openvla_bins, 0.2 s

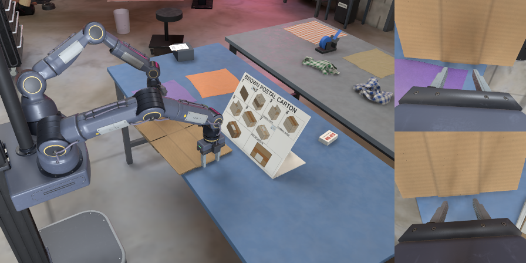R 56 126 1556, -1 79 61, 82 -34 45, 60. L -213 -114 1866, -1 80 61, -83 34 -45, 60. Base. Camera 1083, 1 -79 -61

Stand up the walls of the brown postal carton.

126 132 133 128 129 129 139 129 134 131 128 128 128 139 128 128 128
